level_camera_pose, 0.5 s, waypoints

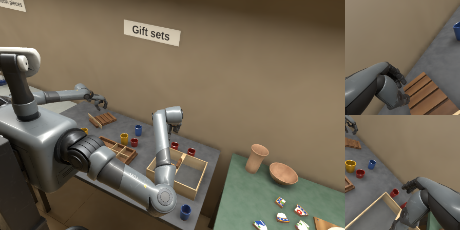R 66 648 827, -1 100 -1, 20 1 98, 96, tips 17 -13 122, 29 106 123, 6 107 125, -13 41 67. L -450 812 1291, 8 99 10, -71 12 -70, 26, tips 16 -26 124, 25 -68 125, 6 -68 125, -13 -40 67. Base. Camera 1737, 6 53 85, 99 -12 0
R516662457499600499520501598096t500500500i500500500m500500500r500500500 L388703573508599510429512430026t500500500i500500500m500500500r500500500 B500500500

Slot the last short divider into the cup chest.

R516662456500600500520500598096r500500501 L388703572508599510429512431026 B425500500
